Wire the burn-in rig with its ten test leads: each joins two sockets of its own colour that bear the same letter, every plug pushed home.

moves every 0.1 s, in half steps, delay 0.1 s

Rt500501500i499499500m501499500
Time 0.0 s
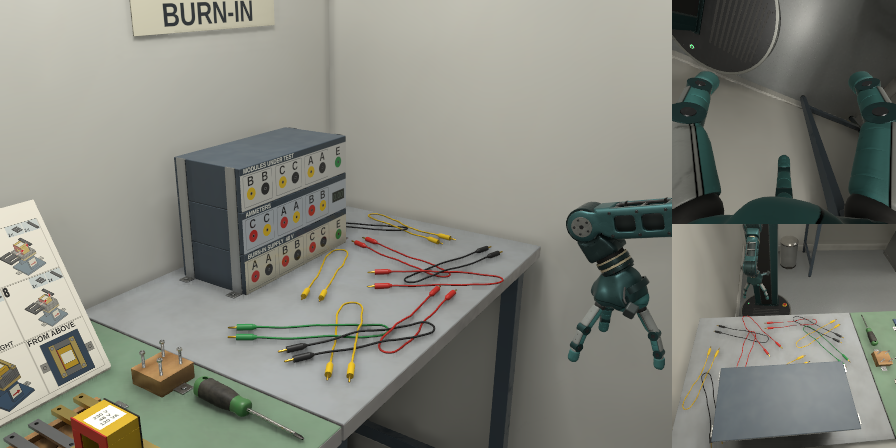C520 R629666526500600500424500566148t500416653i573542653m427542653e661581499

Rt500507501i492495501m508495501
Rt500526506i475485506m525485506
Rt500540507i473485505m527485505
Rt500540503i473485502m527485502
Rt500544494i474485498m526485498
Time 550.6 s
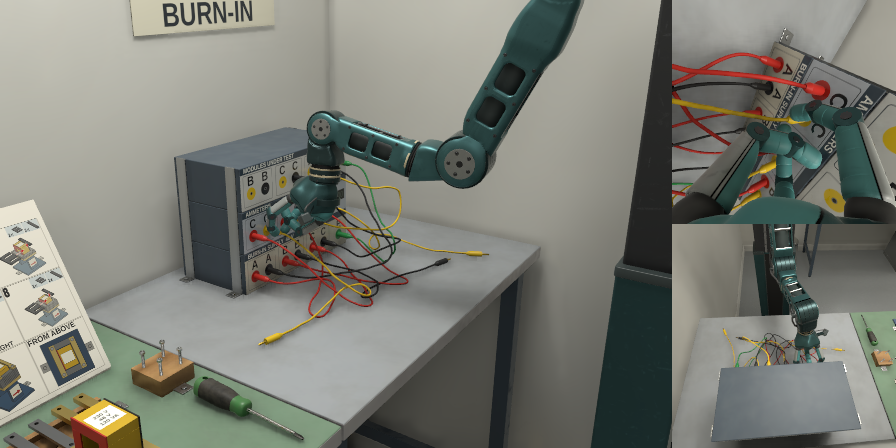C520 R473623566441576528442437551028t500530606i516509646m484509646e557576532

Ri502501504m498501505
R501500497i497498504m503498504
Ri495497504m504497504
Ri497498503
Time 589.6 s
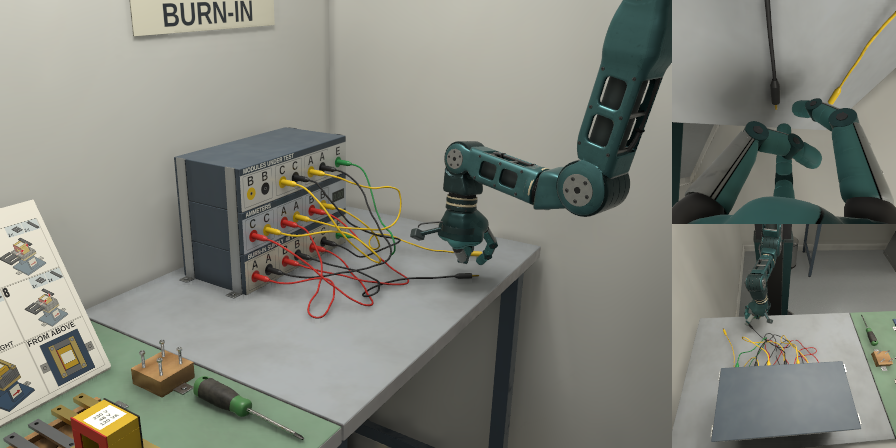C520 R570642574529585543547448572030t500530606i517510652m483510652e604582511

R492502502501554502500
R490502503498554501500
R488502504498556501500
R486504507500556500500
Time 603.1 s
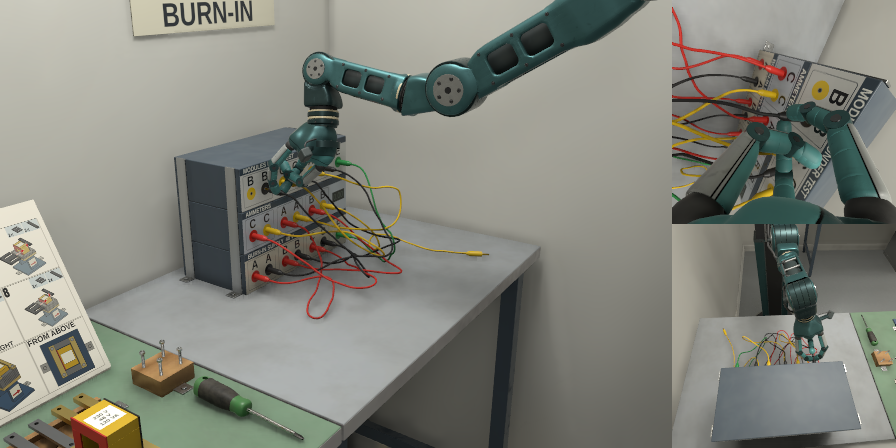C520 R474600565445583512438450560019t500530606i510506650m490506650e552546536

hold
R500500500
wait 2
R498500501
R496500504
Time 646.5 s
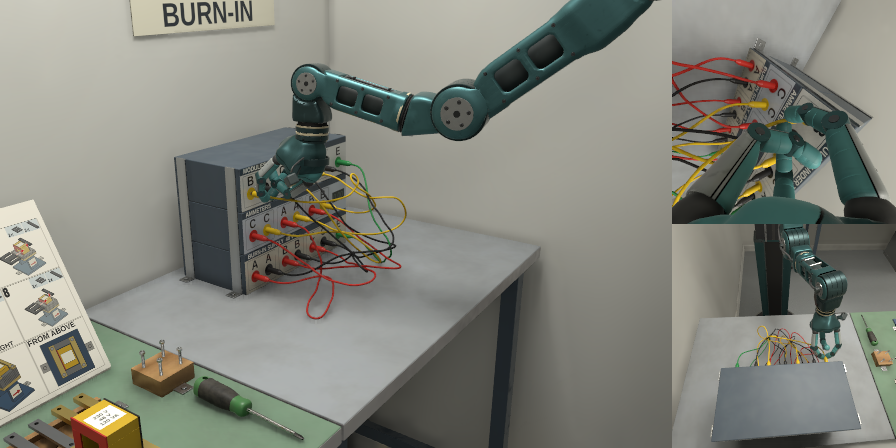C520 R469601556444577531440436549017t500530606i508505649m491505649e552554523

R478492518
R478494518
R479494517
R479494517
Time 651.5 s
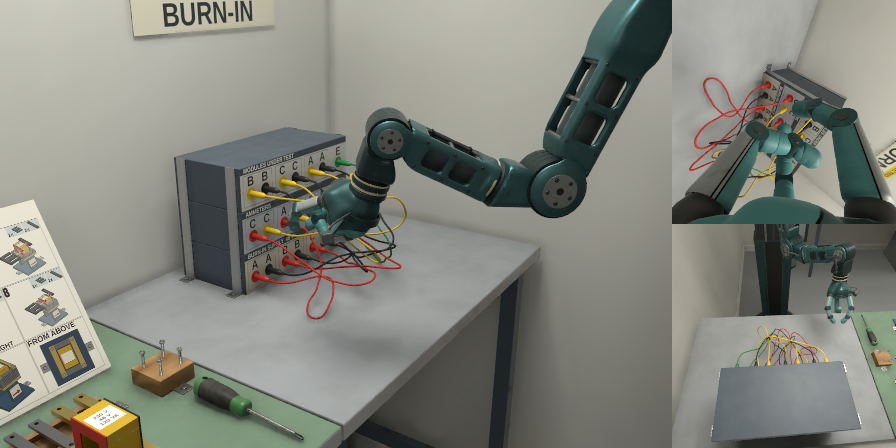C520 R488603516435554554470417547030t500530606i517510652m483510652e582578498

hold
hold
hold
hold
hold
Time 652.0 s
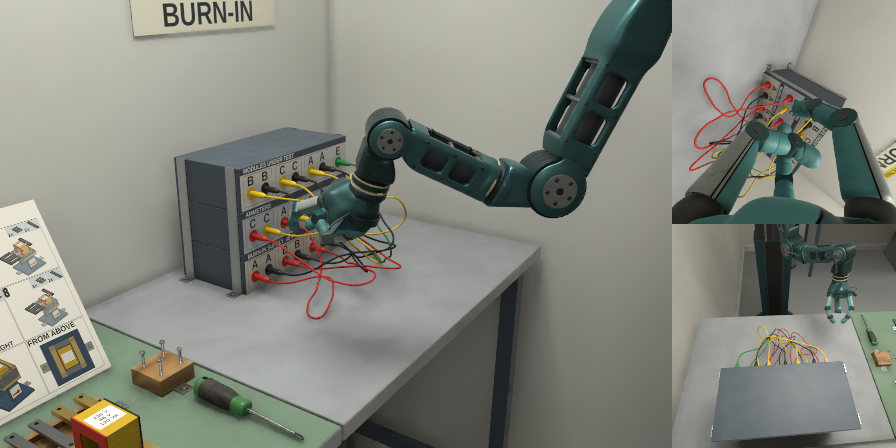C520 R488603516435554554470417547030t500529606i517510652m483510652e582578498

hold
hold
hold
hold
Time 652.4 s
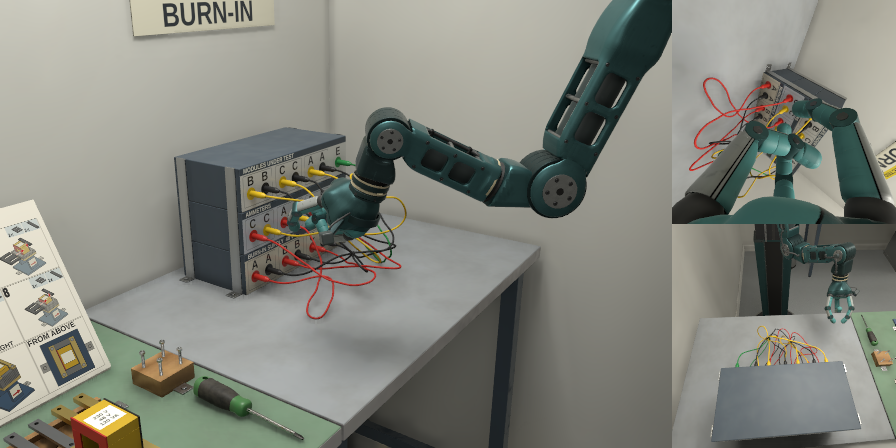C520 R488603516435554554470417547030t500530606i517510652m483510652e582578498

done
